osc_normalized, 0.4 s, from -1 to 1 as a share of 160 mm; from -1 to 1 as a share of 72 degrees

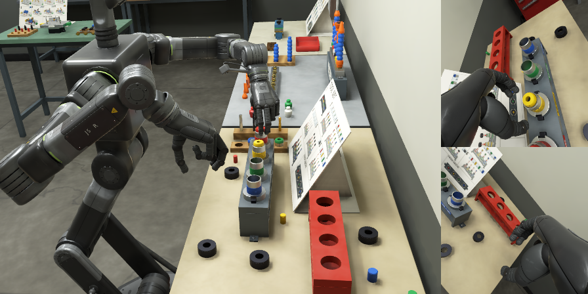R 332 -451 342, 0 0 -100, 94 34 0, 48, tips 15 15 124, 24 78 125, 6 79 126, -10 41 66, -21 39 60. L 427 20 208, 0 -1 -100, -33 94 -1, 52, tips 15 -13 125, 24 -80 125, 6 -80 125, -10 -40 66, -22 -40 59. Base. Camera 531 -1297 832, -16 87 -46, 99 14 -7

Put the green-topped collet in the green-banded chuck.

[-0.001, 0.004, 0.002, 0.000, 0.000, 0.000, 0.00, 0.000, 0.000, 0.000, 0.000, 0.000, 0.000, 0.000, 0.000, 0.000, 0.000, 0.000, 0.000, 0.000, 0.000, 0.000, 0.112, 0.554, -0.018, 0.006, -0.002, 0.000, -0.09, 0.000, 0.000, 0.000, 0.000, 0.000, 0.000, 0.000, 0.000, 0.000, 0.000, 0.000, 0.000, 0.000, 0.000, 0.000, 0.000, 0.000, 0.000]
